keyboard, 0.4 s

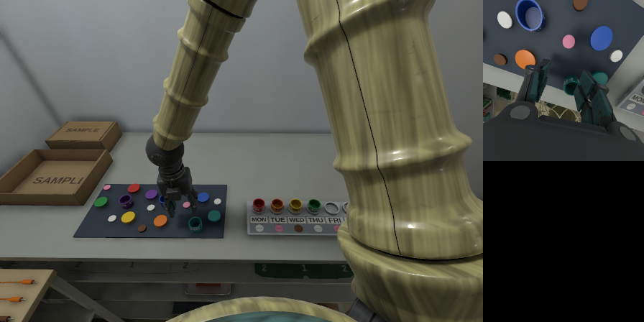R -179 560 403, 1 100 0, 99 -1 10, 54. Base. Head -24 42. Camera 639, 0 67 74, 100 0 0

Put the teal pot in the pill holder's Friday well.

> a1 f8 s1
